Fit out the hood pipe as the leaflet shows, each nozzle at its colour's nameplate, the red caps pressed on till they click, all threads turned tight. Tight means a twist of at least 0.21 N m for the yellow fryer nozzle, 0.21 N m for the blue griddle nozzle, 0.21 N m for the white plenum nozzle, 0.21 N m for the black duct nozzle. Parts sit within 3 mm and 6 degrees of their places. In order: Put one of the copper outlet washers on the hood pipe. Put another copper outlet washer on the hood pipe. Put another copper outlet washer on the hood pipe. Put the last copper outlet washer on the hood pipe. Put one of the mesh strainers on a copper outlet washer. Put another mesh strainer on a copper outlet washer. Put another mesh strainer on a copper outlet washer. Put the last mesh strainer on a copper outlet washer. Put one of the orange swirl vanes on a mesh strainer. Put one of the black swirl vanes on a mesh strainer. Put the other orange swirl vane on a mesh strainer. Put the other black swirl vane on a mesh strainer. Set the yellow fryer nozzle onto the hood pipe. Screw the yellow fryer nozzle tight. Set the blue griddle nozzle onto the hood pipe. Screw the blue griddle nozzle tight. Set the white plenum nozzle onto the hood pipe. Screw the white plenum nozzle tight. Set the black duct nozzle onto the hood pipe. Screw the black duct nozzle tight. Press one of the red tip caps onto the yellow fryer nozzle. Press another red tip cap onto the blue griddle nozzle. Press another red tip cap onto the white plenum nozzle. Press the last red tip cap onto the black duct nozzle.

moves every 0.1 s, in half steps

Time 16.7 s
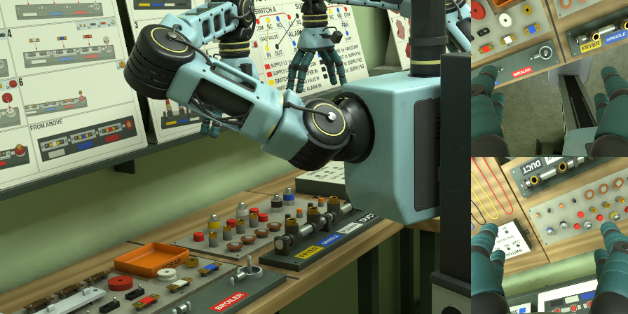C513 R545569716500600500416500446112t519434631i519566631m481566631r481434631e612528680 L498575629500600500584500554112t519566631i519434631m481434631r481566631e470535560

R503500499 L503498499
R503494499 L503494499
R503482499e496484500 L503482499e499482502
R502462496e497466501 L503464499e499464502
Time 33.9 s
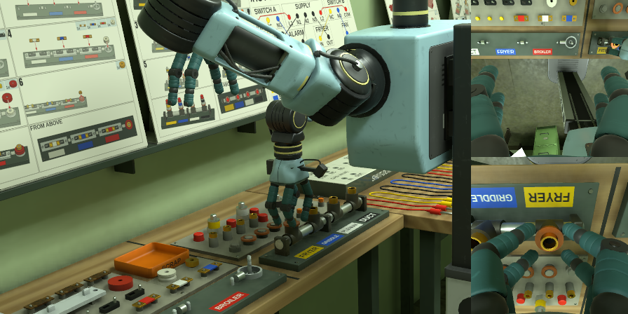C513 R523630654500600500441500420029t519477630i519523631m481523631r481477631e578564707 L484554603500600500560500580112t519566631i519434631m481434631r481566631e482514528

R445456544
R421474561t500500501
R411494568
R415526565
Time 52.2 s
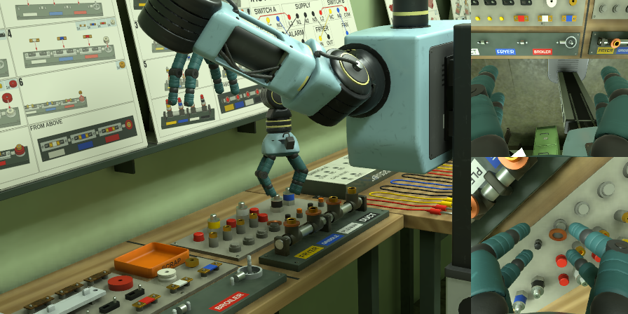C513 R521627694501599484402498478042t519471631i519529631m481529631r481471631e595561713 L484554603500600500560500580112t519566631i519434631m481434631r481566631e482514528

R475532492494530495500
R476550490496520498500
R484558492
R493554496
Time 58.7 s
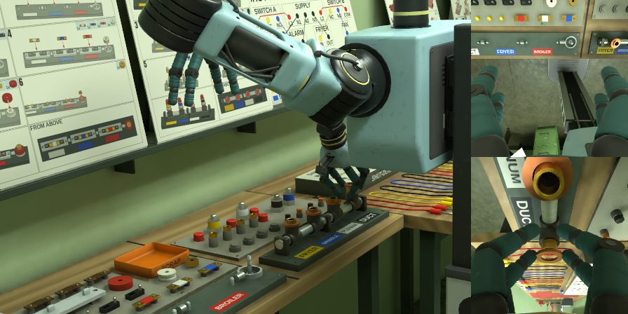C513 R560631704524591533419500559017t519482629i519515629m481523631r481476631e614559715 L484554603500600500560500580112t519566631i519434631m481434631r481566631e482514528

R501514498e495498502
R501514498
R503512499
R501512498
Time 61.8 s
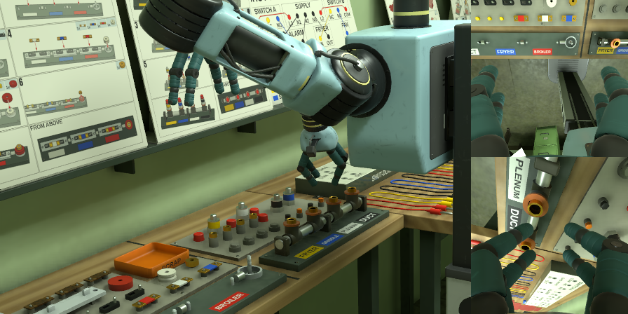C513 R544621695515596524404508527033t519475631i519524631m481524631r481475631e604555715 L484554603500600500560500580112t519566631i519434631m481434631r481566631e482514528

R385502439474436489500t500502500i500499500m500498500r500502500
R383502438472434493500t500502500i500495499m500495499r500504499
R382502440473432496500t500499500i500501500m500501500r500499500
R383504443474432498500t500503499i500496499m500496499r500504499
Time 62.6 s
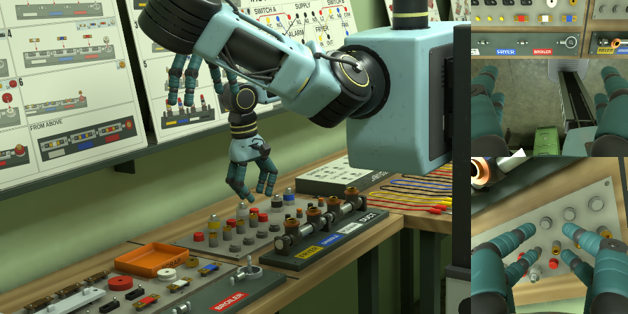C513 R503623676512599503417511445029t519477631i519522631m481522631r481478631e567559701 L484554603500600500560500580112t519566631i519434631m481434631r481566631e482515528

R395536455473428509500e423516425
R413562464482450509500e434526421
R435582473492474507500
R465586485
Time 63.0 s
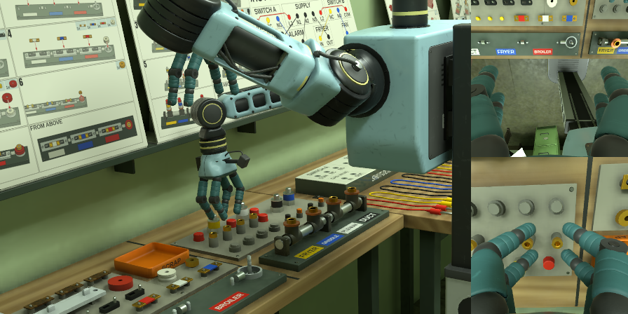C513 R486632668510599494440501420029t519477631i519522631m481522631r481477631e555563688 L484554603500600500560500580112t519566631i519434631m481434631r481566631e482514528

R486576493
R500548500
R504524502
hold
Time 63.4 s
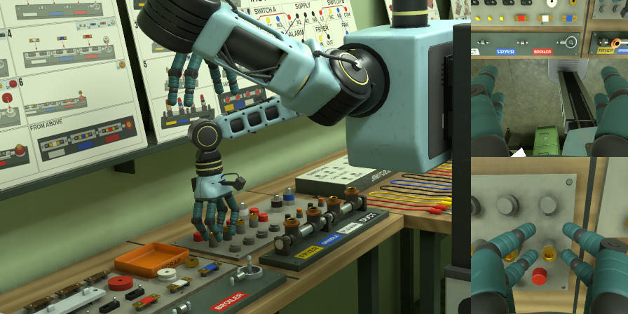C513 R484642668508599494441500420029t519477631i519522631m481522631r481477631e553568683 L484554603500600500560500580112t519566631i519434631m481434631r481566631e482514528

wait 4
R504498502
hold
R504498502
R504498502
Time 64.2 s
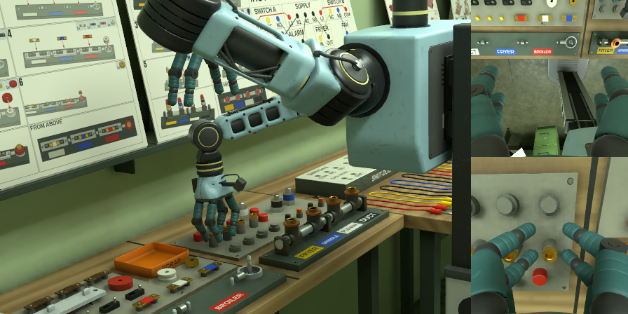C513 R484643668508600494440500420029t519477631i519522631m481522631r481477631e553568683 L484554603500600500560500580112t519566631i519434631m481434631r481566631e482514528

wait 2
Rt500506500i500495500m500495500r500505500
hold
Rt500506500i500494500m500494500r500505500
Rt500504500i500495500m500495500r500505500
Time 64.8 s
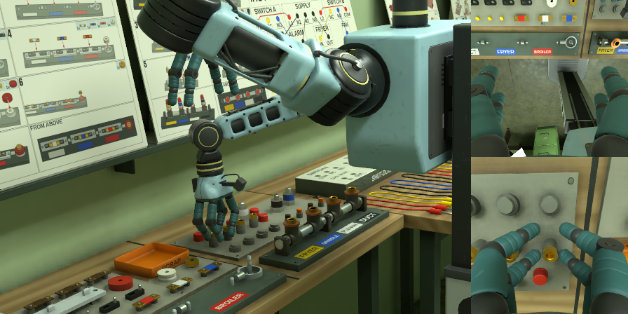C513 R484643668508600494440500420019t519483631i519518631m481518631r481482631e553568683 L484554603500600500560500580112t519566631i519434631m481434631r481566631e482514528

Rt500504498i500494498m500494498r500506498
Rt500507497i500490496m500490496r500510496
R504486500t500508497i500489495m500487495r500512495
R504462500r500512495
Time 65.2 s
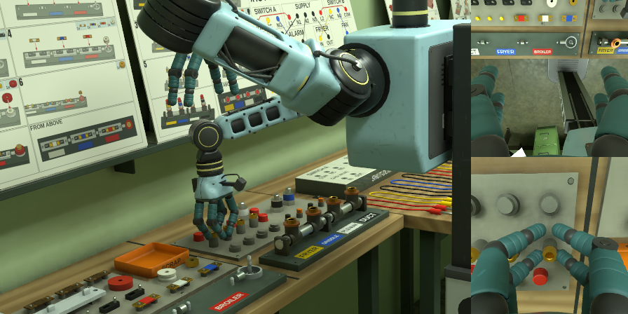C513 R484642668508600494440500420002t519490629i519509628m481515631r481485630e553568683 L484554603500600500560500580112t519566631i519434631m481434631r481566631e482514528

R504432500i500495498
R504404500t500494503i500508504m500500501r500500501
R524400492e513454537
R554410480t500495502
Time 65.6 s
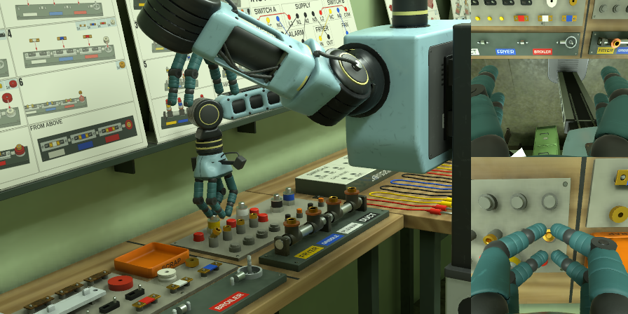C513 R485628667507600494440500420007t519488631i519511630m481511630r481489630e555562688 L484554603500600500560500580112t519566631i519434631m481434631r481566631e482514528

R586436471
R609462464
R620482459
R624494456
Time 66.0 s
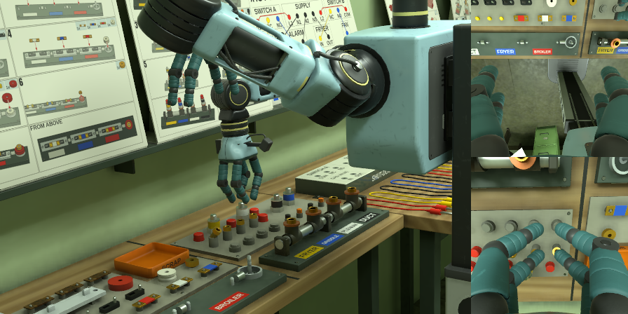C513 R501620662506600495440500420012t519486631i519514631m481514631r481486631e565559700 L484554603500600500560500580112t519566631i519434631m481434631r481566631e482514528

R622500455e559500542
R617504457
R603510462
R584516470
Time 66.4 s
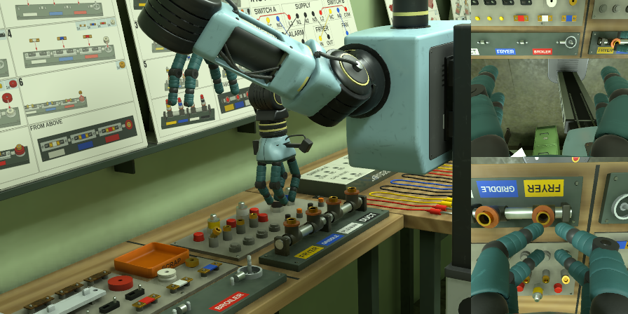C513 R520620654506600495440500420012t519486631i519514631m481514631r481486631e575559706 L484554603500600500560500580112t519566631i519434631m481434631r481566631e482514528

R556518481
R530514488
R512506495499498497500
hold
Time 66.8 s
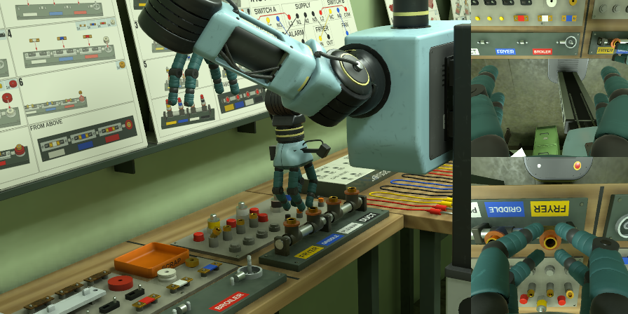C513 R527623652507600494441500420012t519486631i519514631m481514631r481486631e578561708 L484554603500600500560500580112t519566631i519434631m481434631r481566631e482514528

hold
hold
R483500507503500508500t500491500i500509500m500509500r500492500
R463500517508498515500
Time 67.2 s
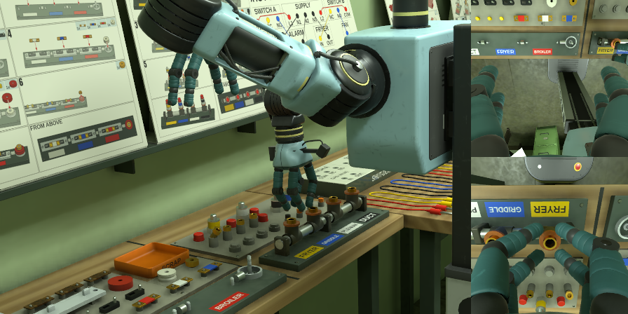C513 R527623652507600495441500419015t519484631i519516631m481516631r481484631e578561707 L484554603500600500560500580112t519566631i519434631m481434631r481566631e482514528

R438498526515494525500i500507500r500493500
R422498533520492532500t500498500
R409498536522492537500
R406498537523492540500
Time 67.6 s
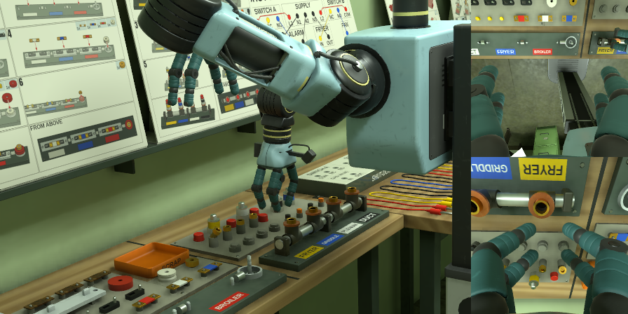C513 R516623656494600503444499417029t519477631i519522631m481522631r481478631e575560706 L484554603500600500560500580112t519566631i519434631m481434631r481566631e482514528

R406500537523492540500
R408500537524492541500e479496488
R416502535524492541500e481496489
R425504530525492539500
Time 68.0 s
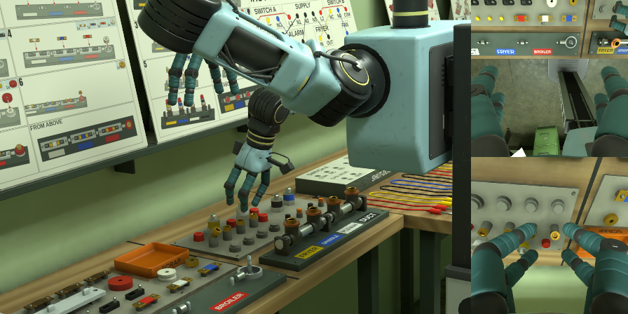C513 R497623664468593517449498414029t519478631i519523631m481523631r481477631e571559704 L484554603500600500560500580112t519566631i519434631m481434631r481566631e482514528

R433510527525494539500
R439518524523494536500
R445542522515496523500
R452564521
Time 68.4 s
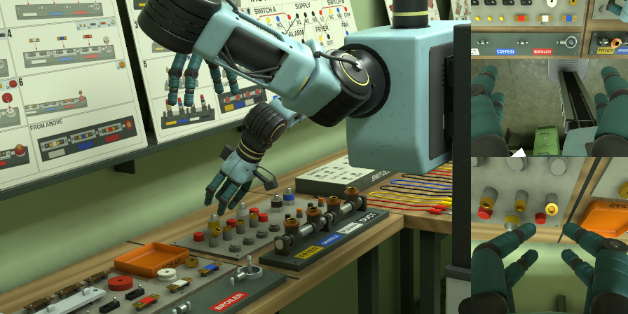C513 R486625668452583527451500413029t519478631i519523631m481523631r481477631e569562702 L484554603500600500560500580112t519566631i519434631m481434631r481566631e482514528

R469570514504498506500
R486562506
R499538502
R504518500
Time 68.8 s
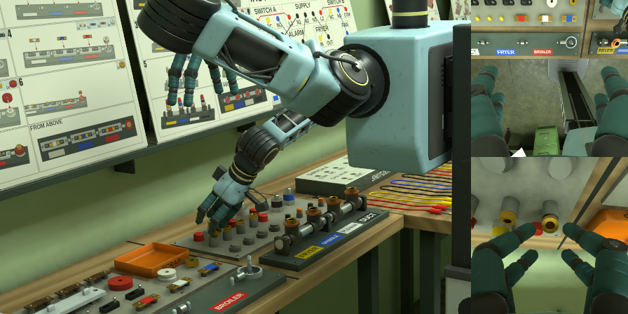C513 R480637671449581528452500412029t519478631i519523631m481523631r481477631e567567698 L484554603500600500560500580112t519566631i519434631m481434631r481566631e482514528

hold
hold
hold
R500500500t500505500i500495500m500494500r500505500
hold
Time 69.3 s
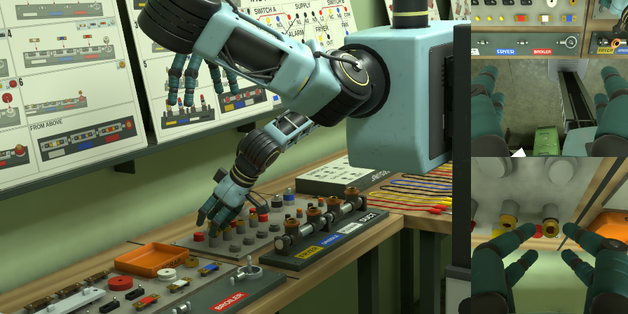C513 R480638671448581528452500412027t519479631i519522631m481522631r481478631e567568698 L484554603500600500560500580112t519566631i519434631m481434631r481566631e482514528

R500500500t500505500i500495500m500494500r500505500
Rt500505500i500495500m500495500r500505500
R503500499t500503499i500496499m500495499r500504499
Rt500506498i500491497m500490497r500509497
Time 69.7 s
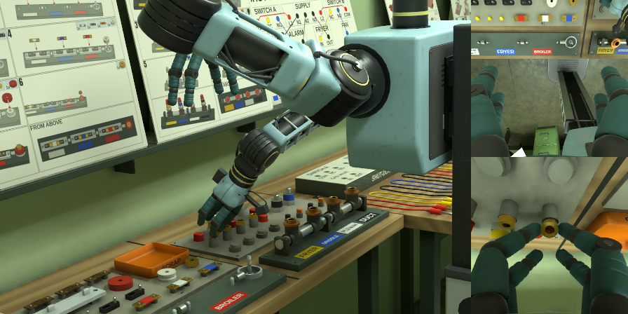C513 R480638671448581528452500412016t519484631i519517631m481516631r481484631e567568698 L484554603500600500560500580112t519566631i519434631m481434631r481566631e482514528

Rt500509497i500486495m500487495r500513495
Rt500508497i500487495
Rt500508497
Rt500507498i500489496m500497499r500503499
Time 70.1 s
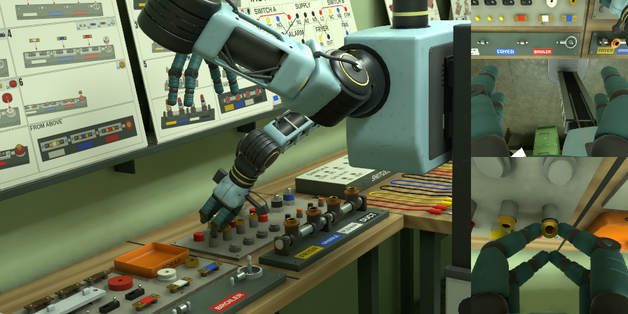C513 R480638671448581528452500412013t519486630i519515631m481506628r481493628e567568698 L484554603500600500560500580112t519566631i519434631m481434631r481566631e482514528

Rt500506499i500490497m500498500r500501500
Rt500505499i500491497m500499500
R502490501t500504499i500493498m500501500r500499501
R502472501t500503499i500495499m500502501r500498501
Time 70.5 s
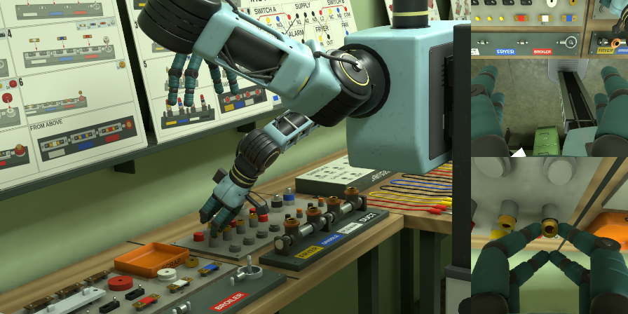C513 R480638671448581528452500412013t519486631i519515631m481507629r481492629e567568698 L484554603500600500560500580112t519566631i519434631m481434631r481566631e482514528

R500448500497500496500t500502499i500496499m500503501r500497501e495470506
R499424502493500488500i500496499m500504501r500496501e495452511
R511412496488502479500t500501499i500497499m500504501r500496501
R532416489485502472500
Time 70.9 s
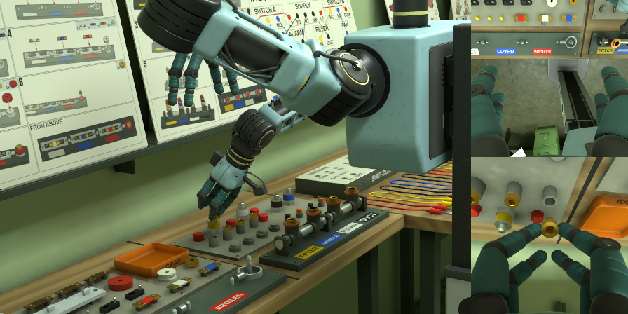C513 R480627670453585525452500412014t519485631i519516631m481510630r481489630e566561700 L484554603500600500560500580112t519566631i519434631m481434631r481566631e482514528

R555434483482504469500t500502499i500496498m500501500r500499500
R570458479480506468500t500505499i500492497m500496499r500504499
R584478474478508467500t500507498i500489496m500493497r500507497
R597492470478510467500t500508498i500488496m500492497r500508497
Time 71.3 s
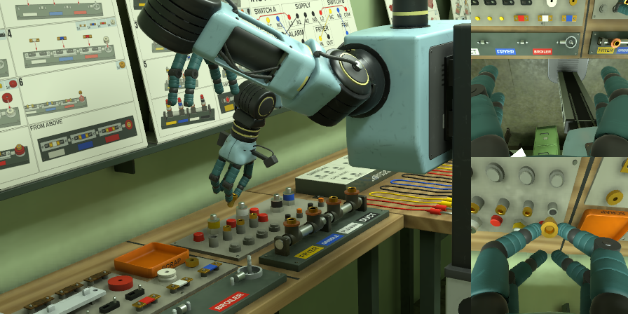C513 R491618667470594516449499414013t519486631i519515631m481508629r481491629e569557703 L484554603500600500560500580112t519566631i519434631m481434631r481566631e482514528

R605502467479512465500t500506497i500490496m500496498r500504498
R603506466480512463500t500505498i500492497m500499500r500501500e522504513
R595508471481510466500t500503499i500494498m500502501r500498501e521502512
R582510473482510469500
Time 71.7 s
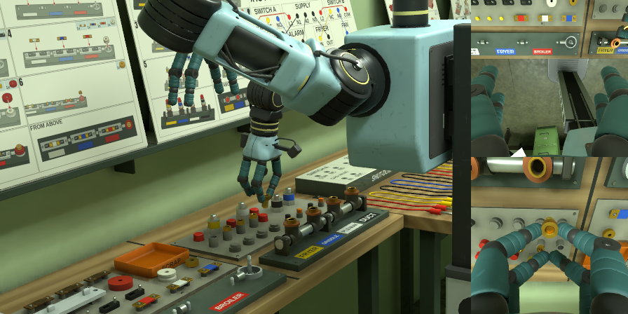C513 R509619661489599506444499417013t519486631i519515631m481507629r481492628e574557706 L484554603500600500560500580112t519566631i519434631m481434631r481566631e482514528

R566516479487508476500
R554524482i500495498m500501500
R540524486t500503499m500502500r500498500
R524516492497500496500
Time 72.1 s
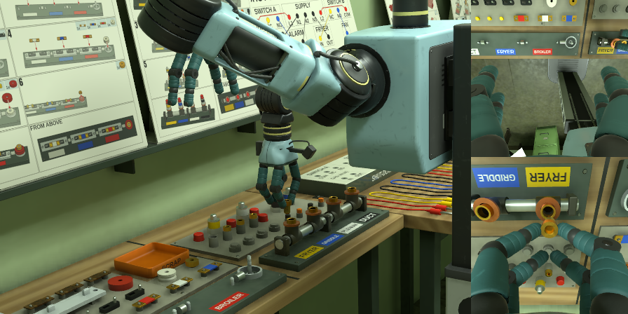C513 R519622657499600501441500420014t519485631i519515631m481508629r481491629e576559707 L484554603500600500560500580112t519566631i519434631m481434631r481566631e482514528

Rm500501500
Rt500505499i500493498m500498500r500502500
Rt500506498i500491497m500496499r500504499
Ri500490497m500496499r500505499
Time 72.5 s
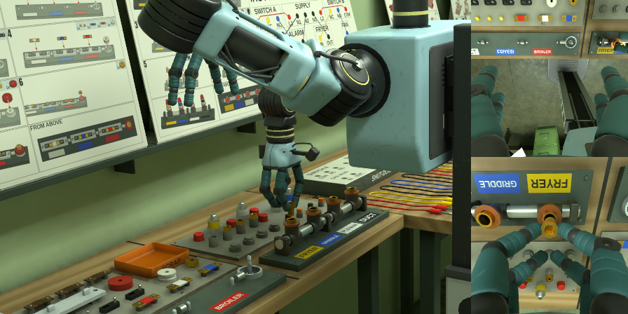C513 R520623657500600500441500419013t519486631i519515631m481508629r481491629e577560707 L484554603500600500560500580112t519566631i519434631m481434631r481566631e482514528

Rt500504499i500492498m500499500r500501500
R500500500501500494500t500503499i500494498m500502501r500498501
R500502500501500489500t500502499i500495498m500503501r500497501
R500504500i500497499m500504501r500496501
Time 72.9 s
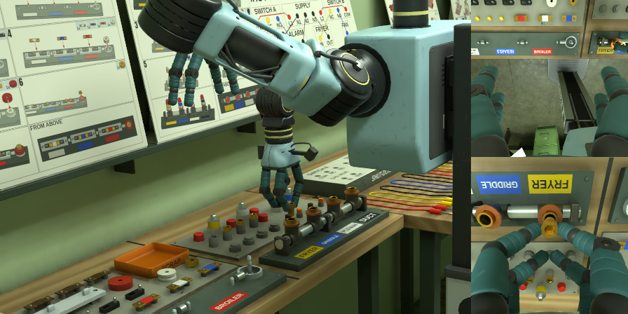C513 R520624657502600500441501419014t519485631i519515631m481508629r481491629e576560707 L484554603500600500560500580112t519566631i519434631m481434631r481566631e482514528

R500504500t500502499r500496501
R503508499r500498501
R503510499t500504499i500494498m500498499r500502499
R503512499t500505498i500491497m500495498r500505498
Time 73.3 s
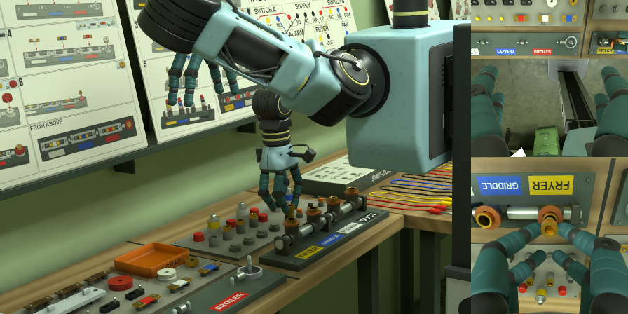C513 R520625657505600500441503419014t519485631i519516631m481511630r481488630e575561706 L484554603500600500560500580112t519566631i519434631m481434631r481566631e482514528

R502512501t500506498
R502514501
R502514501t500505499m500499500r500501500
R503514499t500504499i500492497
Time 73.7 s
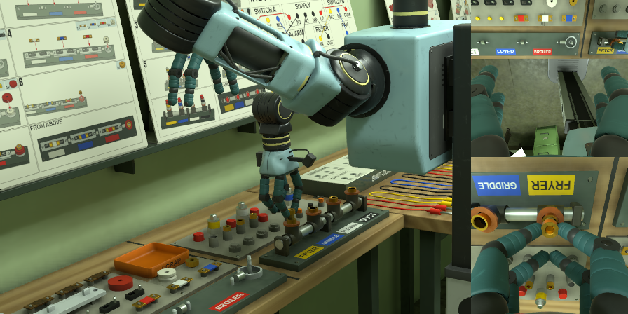C513 R520628657505600500441503419013t519486631i519515631m481507628r481492628e575562706 L484554603500600500560500580112t519566631i519434631m481434631r481566631e482514528

R503512499i500493497m500501500r500499500
R503512499t500503499i500494498m500502501r500498501
R503510499t500502499i500496498m500503501r500497501
Ri500496499m500503501r500497501
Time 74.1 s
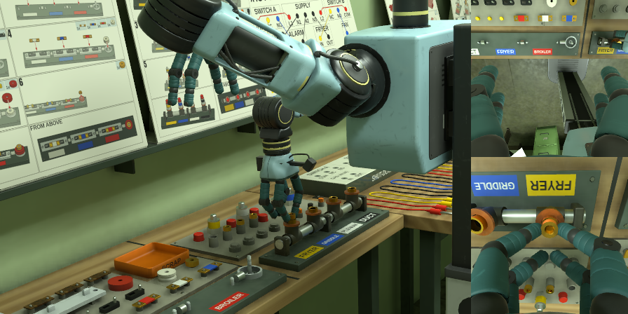C513 R520630657505600500441503419014t519485631i519515631m481508629r481491629e575563705 L484554603500600500560500580112t519566631i519434631m481434631r481566631e482514528

hold
Rt500504499i500493498m500499500r500501500
Rt500506499i500491497m500496499r500504499
Rt500506498i500490496m500495498r500505498
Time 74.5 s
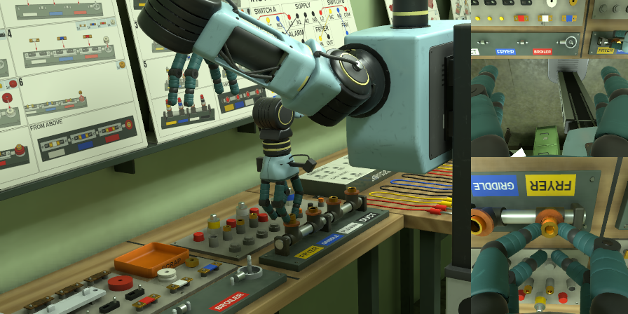C513 R520630657505600500441503419013t519486631i519515631m481509629r481490629e575563705 L484554603500600500560500580112t519566631i519434631m481434631r481566631e482514528

Rt500505499i500492498m500497499r500503499
Rt500501499i500497499m500501500r500499500
Rt500499500i500501500m500503501r500497501
R502502501500502500500t500497500i500503500m500506501r500494501
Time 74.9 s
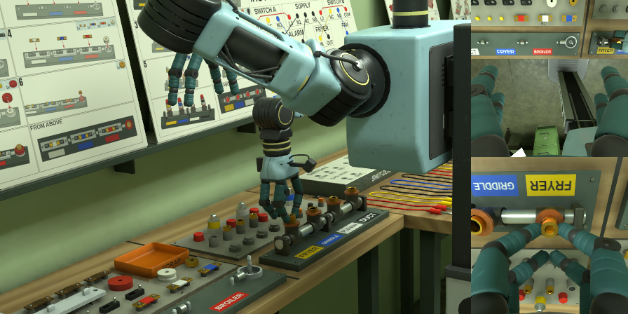C513 R520630657505600500441503419015t519485631i519516631m481508629r481491629e575563705 L484554603500600500560500580112t519566631i519434631m481434631r481566631e482514528

Rt500495500i500505500m500507501r500493501
Rt500492500i500508500m500511501r500490501
R502496501t500495500i500505500m500510501r500491501
R496478503499500502500
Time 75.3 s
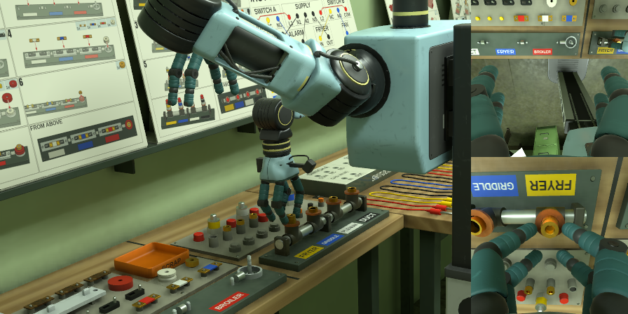C513 R520630657505600500440503420029t519478631i519523631m481518630r481482630e575563705 L484554603500600500560500580112t519566631i519434631m481434631r481566631e482514528

R488458510496498503500m500504501r500496501
R464454527495498502500
R438460550494500499500
R416476566495500497500m500501500
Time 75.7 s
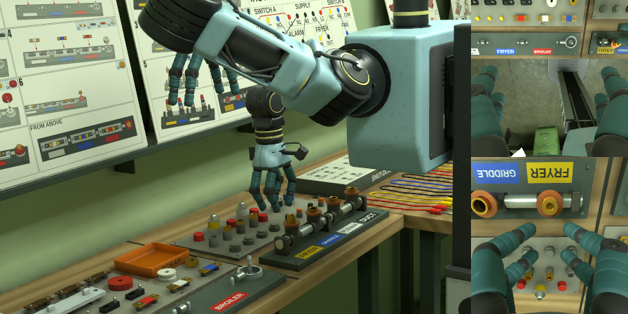C513 R514624661505600497441501419029t519478631i519523631m481522631r481478631e574560706 L484554603500600500560500580112t519566631i519434631m481434631r481566631e482514528

R407490572495500496500e455488474
R405514571497500496500
R412538566497500496500
R432568552
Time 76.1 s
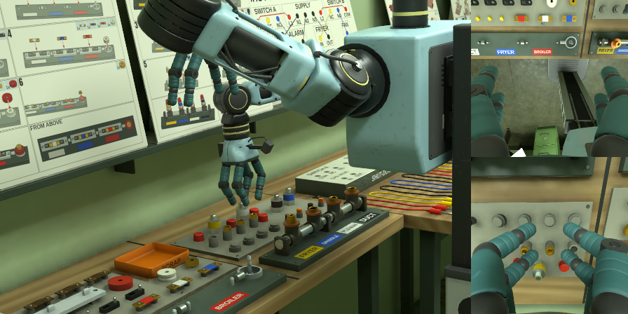C513 R498625674509599494441500419029t519478631i519523631m481522631r481478631e566560700 L484554603500600500560500580112t519566631i519434631m481434631r481566631e482514528

R458590535
R480590519
R494576508
R502548501
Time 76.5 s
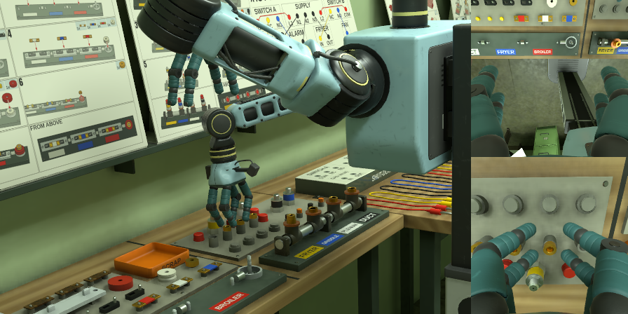C513 R492639678509599493441500419029t519478631i519523631m481522631r481478631e561567693 L484554603500600500560500580112t519566631i519434631m481434631r481566631e482514528

R504524500
hold
hold
hold
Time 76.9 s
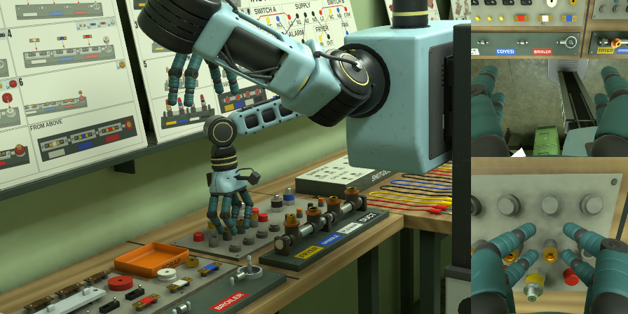C513 R492643678508599494441500419029t519478631i519523631m481522631r481478631e561568693 L484554603500600500560500580112t519566631i519434631m481434631r481566631e482514528

Rt500505500i500495500m500496500r500505500
hold
Rt500505500i500495500m500496500r500505500
Rt500505500i500495500m500496500r500505500
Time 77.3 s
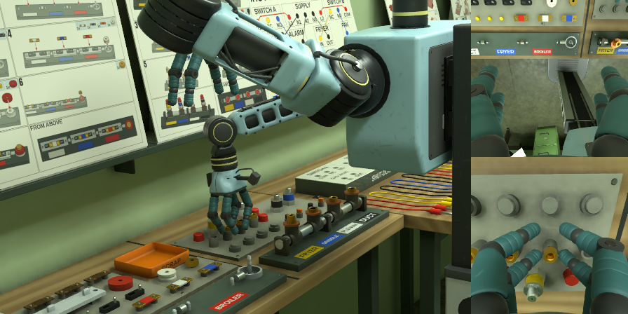C513 R492643678508599494441500419019t519483631i519518631m481518631r481483631e561568693 L484554603500600500560500580112t519566631i519434631m481434631r481566631e482514528

Ri500495500m500496500
Rt500502499i500497499m500497499r500503499
Rt500504498i500493497m500493497r500507497
R502494501t500500501i500499500m500497500r500502500
